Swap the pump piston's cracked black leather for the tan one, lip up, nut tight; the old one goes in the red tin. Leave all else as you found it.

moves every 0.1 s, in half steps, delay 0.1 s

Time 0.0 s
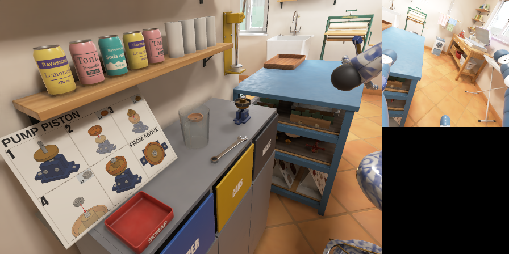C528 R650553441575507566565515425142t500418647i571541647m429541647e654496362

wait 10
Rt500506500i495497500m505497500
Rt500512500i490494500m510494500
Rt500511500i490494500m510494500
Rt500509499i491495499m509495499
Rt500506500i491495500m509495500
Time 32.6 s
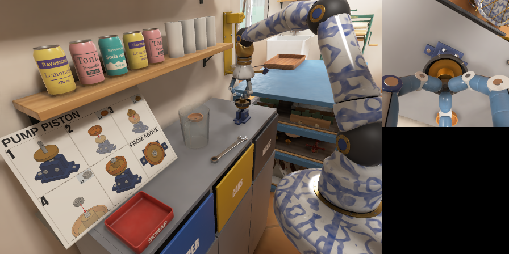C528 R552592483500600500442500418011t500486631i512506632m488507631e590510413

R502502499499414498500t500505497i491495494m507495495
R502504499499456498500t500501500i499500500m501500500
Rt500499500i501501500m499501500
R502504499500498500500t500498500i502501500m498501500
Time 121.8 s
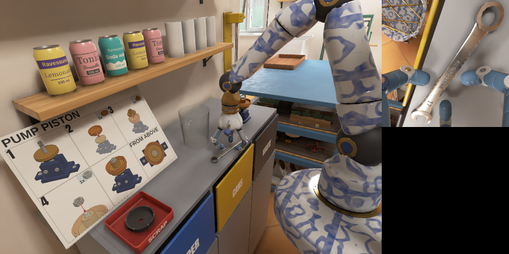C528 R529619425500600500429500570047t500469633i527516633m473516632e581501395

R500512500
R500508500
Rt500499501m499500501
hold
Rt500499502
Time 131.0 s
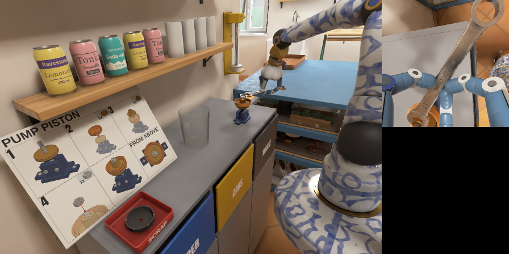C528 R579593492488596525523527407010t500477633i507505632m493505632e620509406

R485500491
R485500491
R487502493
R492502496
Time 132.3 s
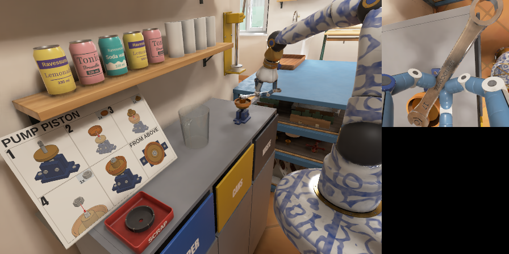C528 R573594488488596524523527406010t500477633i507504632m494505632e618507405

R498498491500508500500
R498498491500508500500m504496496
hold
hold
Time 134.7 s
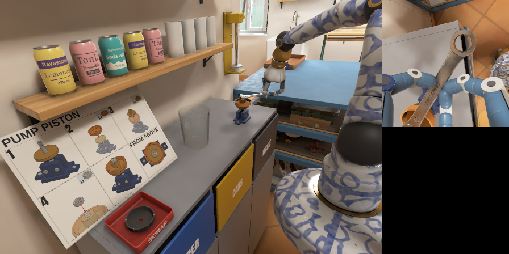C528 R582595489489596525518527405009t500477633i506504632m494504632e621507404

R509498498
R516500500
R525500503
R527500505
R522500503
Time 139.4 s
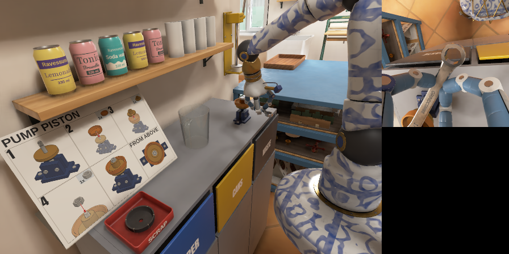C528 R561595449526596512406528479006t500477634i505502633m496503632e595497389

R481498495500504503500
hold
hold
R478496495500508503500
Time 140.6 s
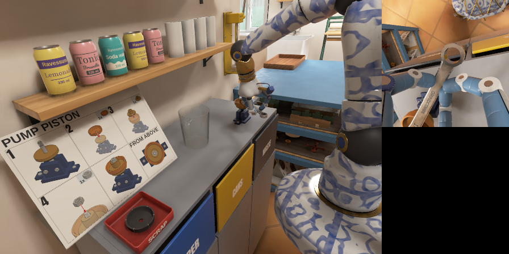C528 R557595449527596508404528492007t500477634i506502633m496503633e593498393

hold
hold
hold
R476498496502508503500
R469498496502514503500
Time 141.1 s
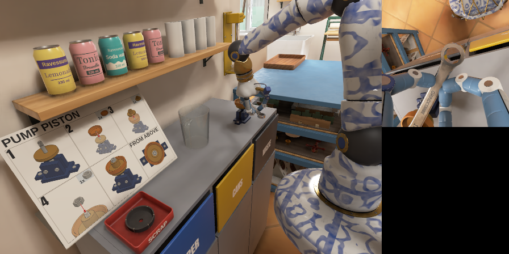C528 R556595448528596507404528495007t500477634i506501633m496503633e592499395

R472498497
R480498498500504503500
R483496498
hold
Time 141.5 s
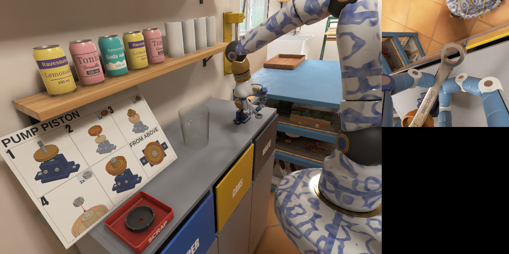C528 R554595448528596506404528501007t500477634i506501633m496502633e591500396

hold
R476498499501508504500
R469498499501514504500
R470496498
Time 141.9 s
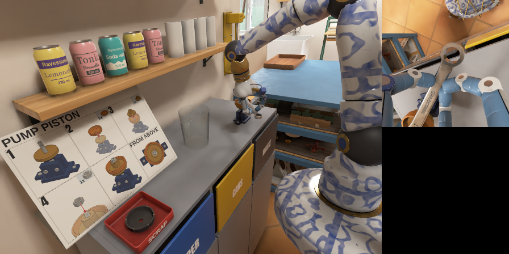C528 R553595448528596505404528504007t500476634i506501633m496502633e591500397

hold
R482498499500502503500
Re502504509
hold
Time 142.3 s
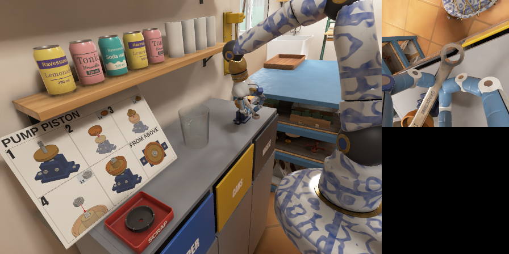C528 R552595448528596504404528506007t500476634i506501633m496502633e590501398

hold
R474496500502508503500
R467496500502514503500
hold
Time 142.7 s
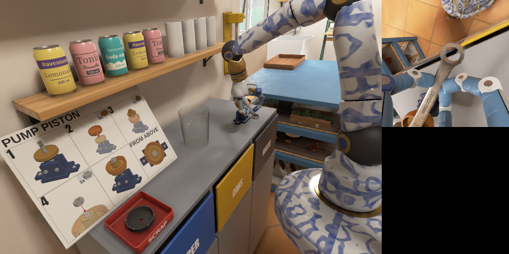C528 R550595448528596503404528510007t500476634i506501633m496502633e590501399

R479498499500504503500
Rt500526481
hold
R482496499
R477496500501506504500
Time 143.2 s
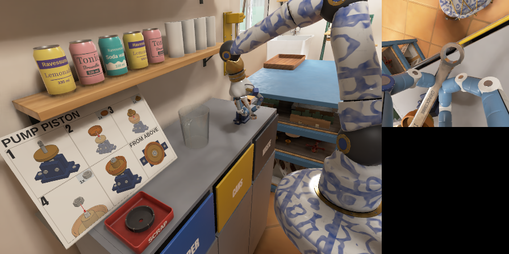C528 R549595448528596502405528512007t500476634i506501633m496502633e590502400

R473498501501510504500
R476498501
hold
hold
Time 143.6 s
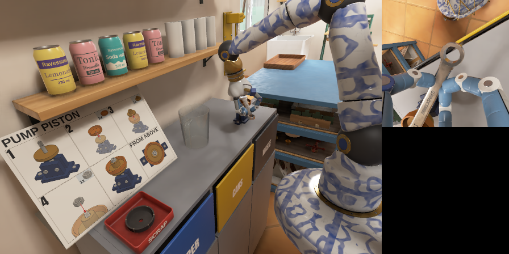C528 R548595449528596501405528516007t500476634i506501633m496502633e589503401

R476496501501506502500
R471496502501508502500
Ri475488471
R480498501501504504500
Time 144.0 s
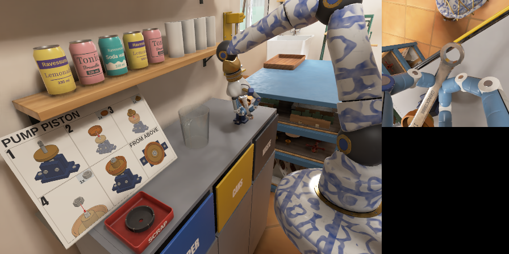C528 R547595449529596500406528519007t500476634i506501633m496502633e588503402

hold
hold
R477496503501506502500
R472496504501508502500
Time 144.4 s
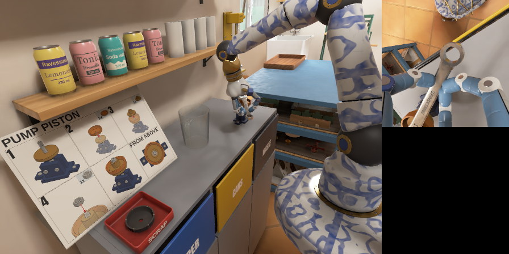C528 R547595449528596500406528520007t500476634i506501633m496502633e588503403

R474498503501506504500
hold
hold
R477496503501506502500
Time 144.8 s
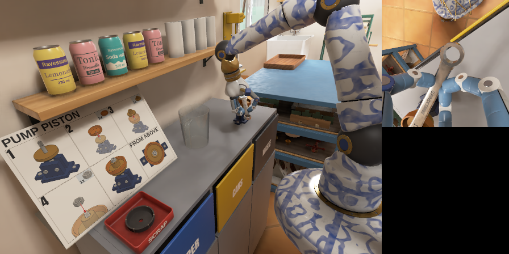C528 R546595449528596499407528523007t500476634i506501633m496502633e587504404

R472496504501510502500
R472498504m523487471
hold
hold
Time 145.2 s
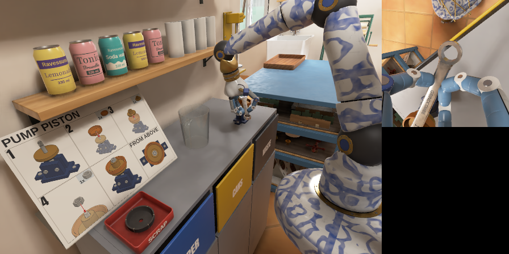C528 R545595449529596498408529527007t500475635i506500633m496501633e586505405

R481496502501496504500
R489496499501490504500
R493496498502488503500
R498498497502490503500
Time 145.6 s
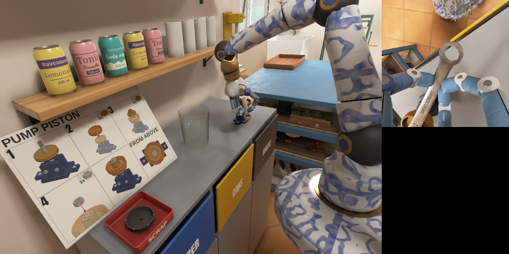C528 R545595449528596499406528522007t500475634i505500633m496501633e587504404

R497496500501494502500
R494496499
hold
hold
R496498501500498503500t500523484i479490476m520489476
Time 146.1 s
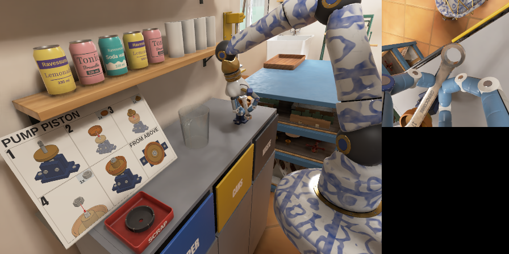C528 R546595449528596501406528519006t500476634i505501633m496502633e588503402

R497498500500496503500t500519488i483492482m516491482
R500498500501496502500t500516491i486494487m513493487
R501498502501496502500t500514492i488495489m511494489
R501498514t500512493i490495491m510494491
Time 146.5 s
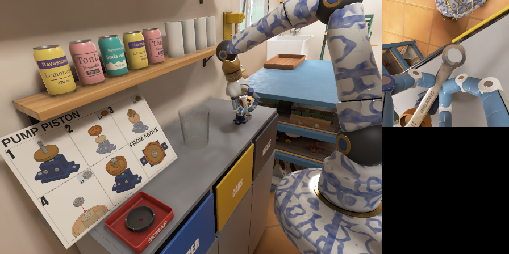C528 R546595449528596501405527517006t500477634i505502633m495503633e588503401

R501496530t500511494i491495492m509495492
R502494544t500510494i491496492m507495493
R503494549i491496493
R503494549t500510495m506495494
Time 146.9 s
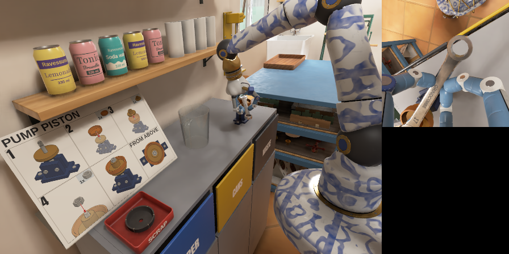C528 R547594453527596501405527516008t500477634i507503633m496504633e588504404

R502496547t500509495i492496494
R501496540
R501496530m505495495
hold
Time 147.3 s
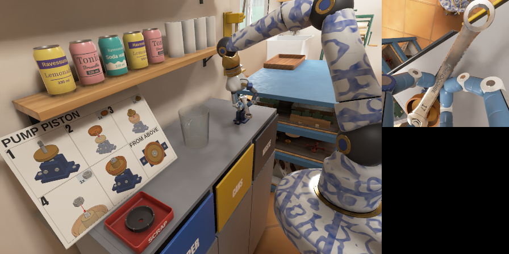C528 R548594461527596501405527516009t500476635i507503633m496504633e588507408

hold
hold
R498498501
R500498497
R502498493500498500500
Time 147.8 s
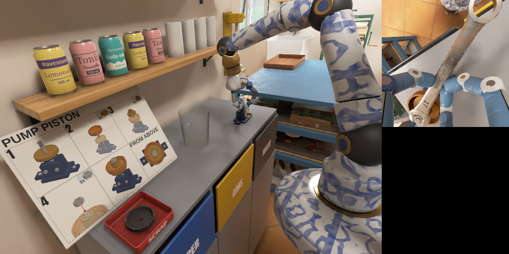C528 R548594462527596502405527516009t500476635i507503633m496504633e588507409

R504498489500496500500i492496494e509496495
R504498486500496500500
R504498486500496500500
R504498489500496500500
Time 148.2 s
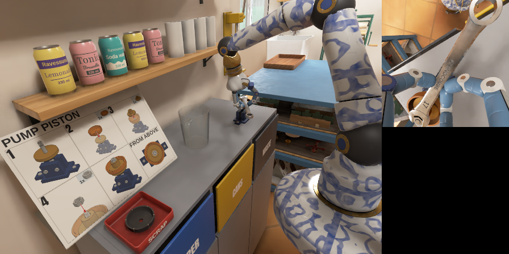C528 R548594461527596503404526513009t500477635i506504633m495505633e589506408

R504498489
hold
hold
Rm506495495
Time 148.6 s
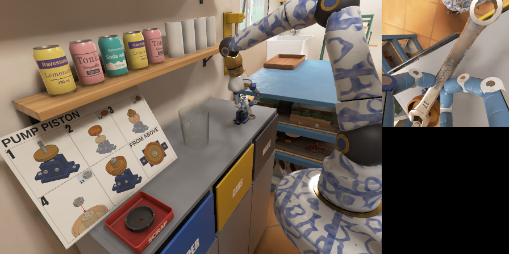C528 R549594459527596503404526512009t500477635i506504633m495505633e590505406

hold
R500498497
R503496488
R502494473500502500500t500508495
R488496459502512506500
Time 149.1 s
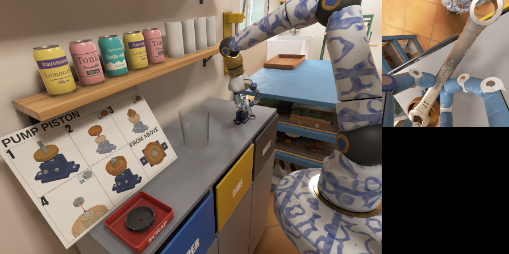C528 R550593457527596503404526512009t500477635i506504633m495505633e590504405

R473504453504524512500
R463516447504532515500
R461528447504534515500
R459536448504536515500
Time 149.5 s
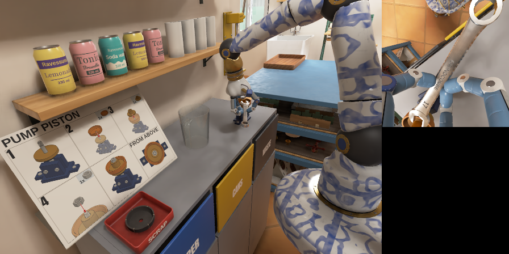C528 R543596446520598502406518530009t500477635i506504633m495505633e590501399

R459540448504536518500
R459542448504536518500
R461542447501534517500
R459544448500534516500
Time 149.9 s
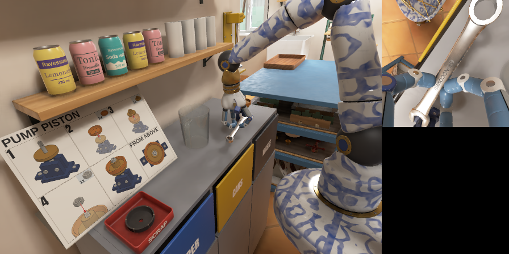C528 R535604436510600501416507554009t500477635i506503633m495504633e587500396

R460548450500534516500
R471556464499524511500
R484558480499514508500e487516528
R492546493
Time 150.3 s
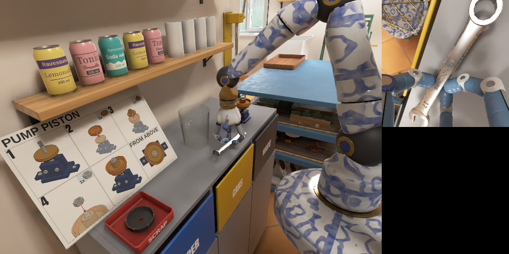C528 R528616426501600500428501570008t500477635i506503633m495504633e584501396

R499528498i494496495
R500512500t500506497i499499497m500498497
Rt500501499i508503498m491502498
Rt500497501i515506499m485506499
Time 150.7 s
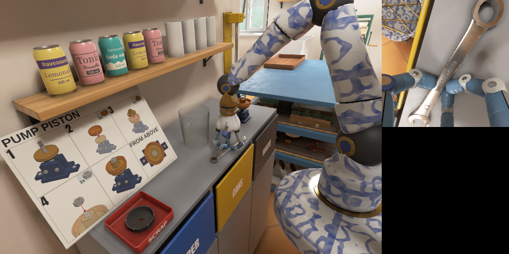C528 R527620426500600500429500571011t500478632i507506633m494507633e582503400

Rt500496501i515506500m484506500
Rt500496502i512505501m487505501
Ri505502501m495502501
Ri501500500m499500500
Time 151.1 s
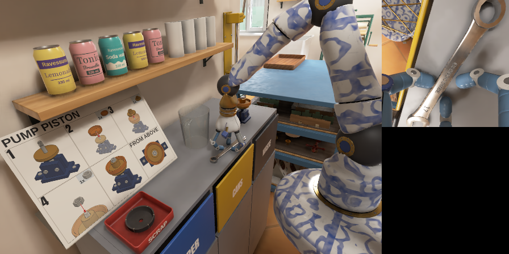C528 R527621426500600500429500571034t500475632i522512633m478513632e582503400

hold
Ri499500500
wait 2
R500482500
R502462499
R508438494502500503500
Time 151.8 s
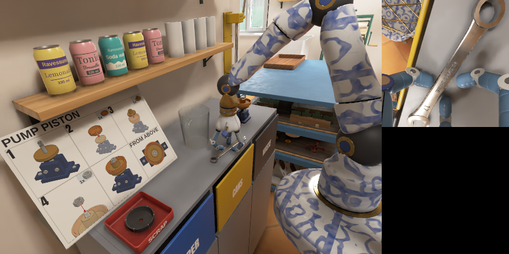C528 R527619426500600500429500571035t500474633i522513633m478513632e583503399

R513428490504500505500t500501500
R511450491e515478445
R505482496e495490468
R500498500e485496481
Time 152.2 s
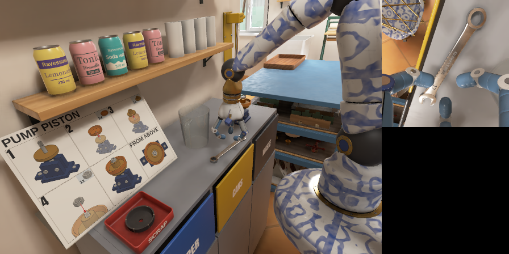C528 R529607425497600502429496571034t500475633i522513633m478513632e587497388

R502496499500500500500t500498499i502501500m499501500e487494480
R516472488507500505500t500493500i507504501m494503501
R535440473513500513500t500489505i511506507m489506507
R549420462515500516500t500485513i512507512m489506512
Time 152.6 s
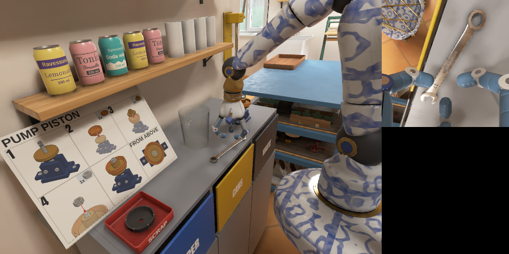C528 R530605424496600503429495571038t500473633i523514633m477514633e586495381

R552418459515500516500t500484512i514508511m484509512
R550420460515500516500t500483507i516509507m484509507
R550420460515500516500t500484503i514508503m485509503
R545428464514500514500e567530391
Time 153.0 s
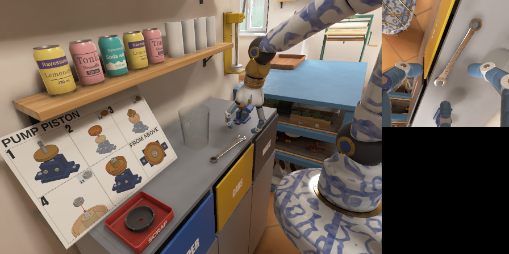C528 R540588416484598516431478569077t500454646i540523645m459524646e597493348

R538440470511500511500t500494500i505503500m495503500e573530427
R529456479506500508500e556524455
R518472488504500505500
R508486494
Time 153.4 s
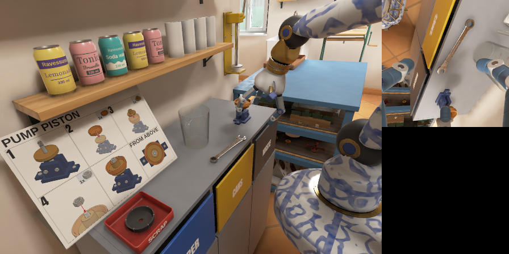C528 R547575410475594524434465567099t500443647i550529646m450529646e610499330

hold
hold
hold
hold
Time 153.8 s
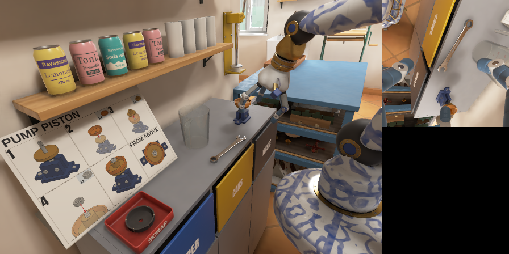C528 R548573409474593525434464566099t500442647i550529646m450529646e612500328

hold
hold
hold
hold
